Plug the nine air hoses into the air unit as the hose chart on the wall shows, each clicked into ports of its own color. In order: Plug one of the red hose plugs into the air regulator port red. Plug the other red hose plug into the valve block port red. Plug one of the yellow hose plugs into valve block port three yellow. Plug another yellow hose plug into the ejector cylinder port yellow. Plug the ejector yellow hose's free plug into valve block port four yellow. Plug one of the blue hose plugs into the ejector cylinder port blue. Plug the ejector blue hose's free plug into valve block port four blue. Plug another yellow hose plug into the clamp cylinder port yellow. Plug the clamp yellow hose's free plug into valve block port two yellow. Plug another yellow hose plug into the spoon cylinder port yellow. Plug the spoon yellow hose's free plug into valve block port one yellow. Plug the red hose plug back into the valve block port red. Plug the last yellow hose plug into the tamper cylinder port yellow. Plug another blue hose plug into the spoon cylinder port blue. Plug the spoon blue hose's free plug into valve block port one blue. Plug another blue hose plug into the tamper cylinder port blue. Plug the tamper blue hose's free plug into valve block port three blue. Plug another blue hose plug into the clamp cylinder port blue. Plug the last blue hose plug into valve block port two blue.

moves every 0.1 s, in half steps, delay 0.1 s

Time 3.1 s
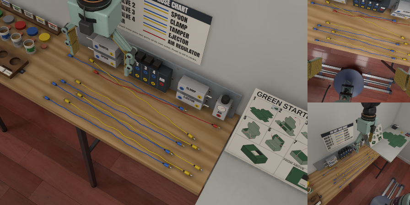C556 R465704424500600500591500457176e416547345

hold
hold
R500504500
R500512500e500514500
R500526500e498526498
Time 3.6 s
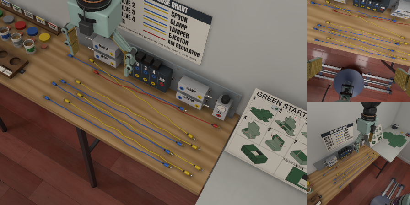C556 R465705424500600500591500457176e416547345

R500536500e498538498
R500544500e500542500
R500554500e503546505
R500552500e503544505
R500546500e502542502
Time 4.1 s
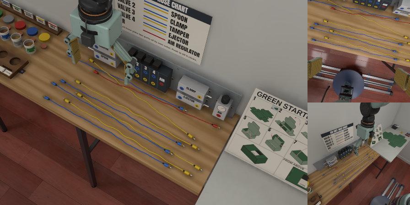C556 R465717424500600500591500457176e416559346

R500540500e500540500
R500538500e498540498
R500540500e498542498
R500544500e500544500
R500546500e500544500
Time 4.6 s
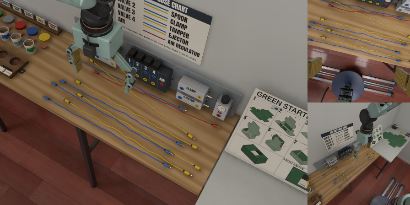C556 R465728423500600500591500457176e416570346

R500542500e498542498
R500540500e498542498
R500540500e498542498
R500544500e500544500
R500544500e500544500
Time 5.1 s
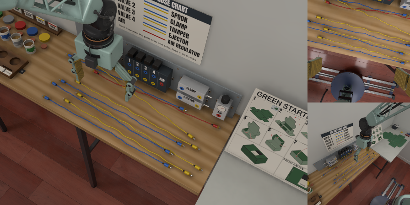C556 R465740423500600500591500457176e416581346

R500544500e500544500
R500544500e500542500
R500542500e500542500
R500538500e498542498
R500532500e495540493
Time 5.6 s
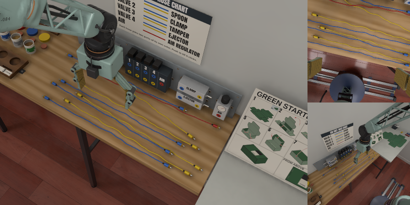C556 R465751424500600500591500457176e416592346

R500520500e495530493
R500510500
hold
hold
hold
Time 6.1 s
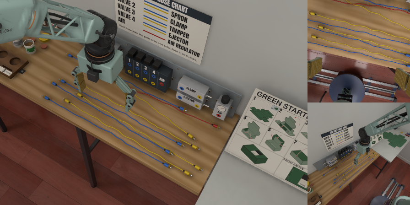C556 R465753424500600500591500457176e416596345

hold
R518510502500508500460
R542520504500516500460
R568532507500528500460
R584538507500538500460
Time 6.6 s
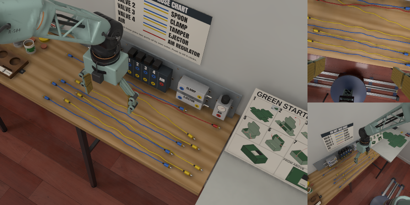C556 R473757424500600500585500447150e421599348

R600546510500546500460
R612552511500550498460
R618552510501552496460
R620554510501554496460
R618554510501554494460
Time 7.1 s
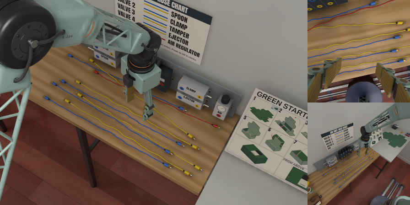C556 R501770427497600499553501415078e443610360

R617554512501554494460
R615552512501552494460
R618554510501552494460
R618554510501554494465
R618554510501554494500
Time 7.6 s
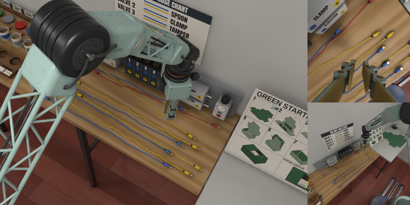C556 R532784430497600499507499400006e465627368

R617554512501554494500
R617554512503552492500
R617552512503552492500
R611552513501548494500
R590554522501534494500
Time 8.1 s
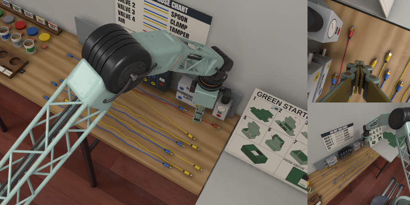C556 R562798433497600499460498408000e487648374

R561554528503516494500
R532544520503504492500
R513536510
R501520504
hold
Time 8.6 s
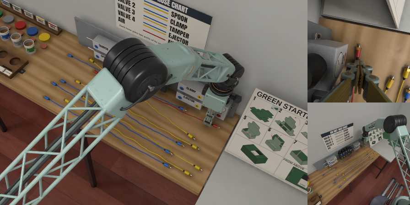C556 R571808437500600501454501411000e493657377

R500506502498500500500
hold
hold
R488504484
R478504469
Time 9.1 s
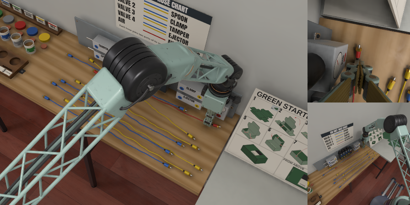C556 R570808436500600501453501412000e492656376

R473504458
R475504460
R483502474
R493502489498500502522
R500490500
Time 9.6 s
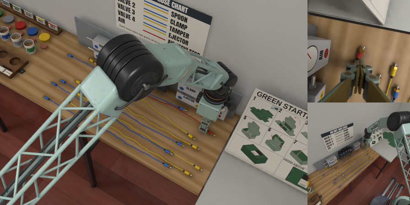C556 R566808428501600501454501411000e490650373

R502474498498504502500
R515466490500516502500
R528464484500528502500
R533472480500530502500
R526484485500524500500
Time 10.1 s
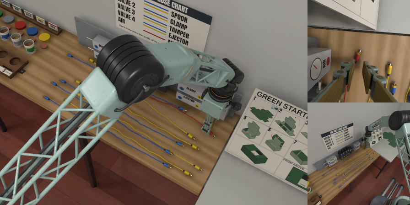C556 R570800425500600500440500420022e491649369

R515494492
R505498497
R500500500498500500500
hold
hold
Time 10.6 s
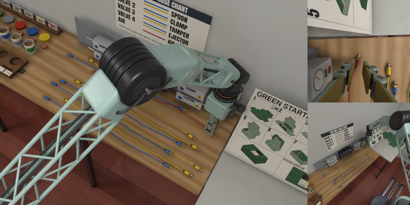C556 R572800424500600500435500424022e491649369

R499518508500512500500
R498536516500524500500
R500542514500520500500
R499532504
R500516500502502498500
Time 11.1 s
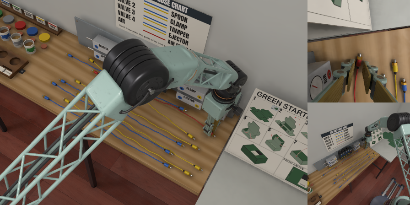C556 R572807426500600499427499432022e493654372

R500506500
hold
R500498500500500500500
R500500500
R500500500500500500478
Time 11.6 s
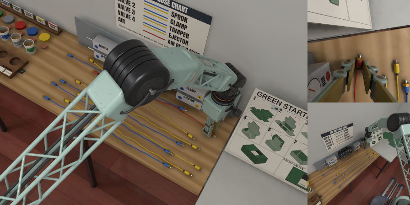C556 R572807427500600500426500432022e493654372

hold
hold
hold
hold
hold
R500488500500494500500
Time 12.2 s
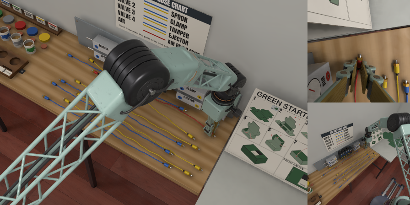C556 R572807427500600500426500432011e493654371

R500476500500486500500
R500474500500470500500
R500484500500454500500
R500490500498446502500
R500488500500444502500
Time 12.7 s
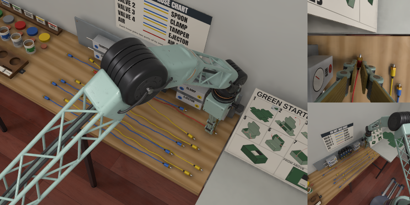C556 R572803426500600500447500415011e492651371

R500488500500444500500
R500490498500444500500
R500490498500446500500
R500488498500446500500
R498488498500446500500
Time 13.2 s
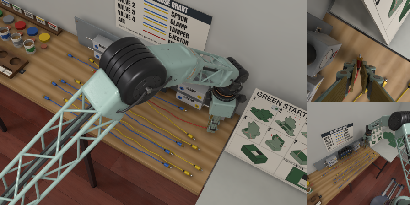C556 R572800426500600500495500400011e491650370

R499488496500444500500
R499490494500444500500
R499488494500444500500
R501490496500446500500
R500490498498444500500
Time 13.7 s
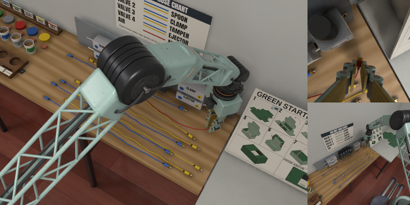C556 R572797425500600501545500411011e490647368

R504494503498444500500
R505498509500446500500
R508504513500450502500
R510504515500458500500
R513504522500476500500
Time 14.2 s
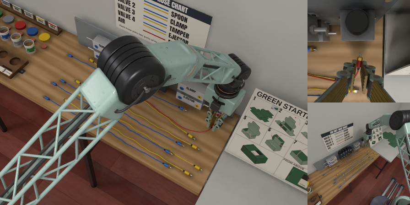C556 R573796427499600500582500443011e491650370

R515502526500492498500
R510504517
R503502506
R502498500502500498500
R500498500
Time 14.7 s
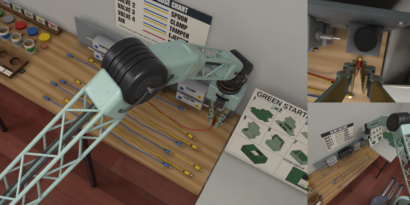C556 R575797431500600500586500449011e492652372

hold
hold
R501500504
R505500511
R506502513
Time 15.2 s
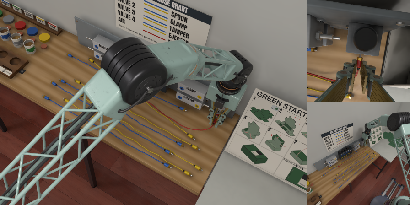C556 R576796431500600500586500449011e492653372

R507502511
R507500511
R507500511
R508498513
R510498515
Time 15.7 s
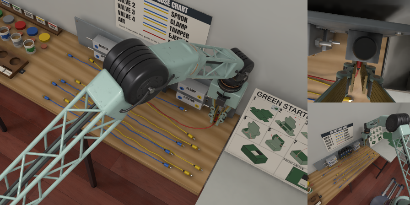C556 R577797434500600499586500449011e493656374

R510498515
R510500515
hold
hold
R501500504
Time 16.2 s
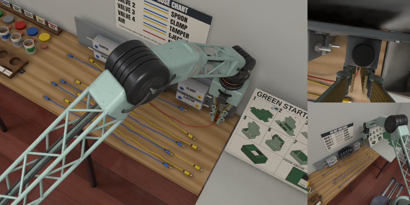C556 R578797435499600499586500449011e494657375

R500498498
R499498496
hold
R496498497
hold
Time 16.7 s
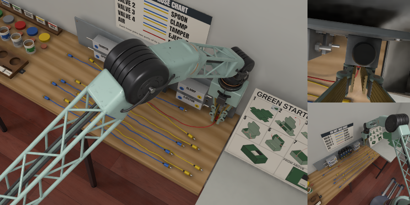C556 R578797435501600500586500449011e493656374

hold
R498498500
R500498500500498502511
hold
R500498500
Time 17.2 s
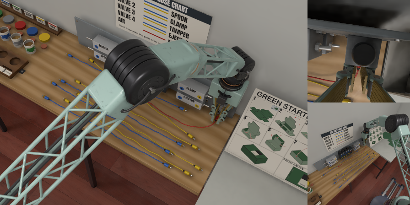C556 R578797435500600500586500449012e494656374

hold
hold
hold
hold
R493484489
R483468479500496500500
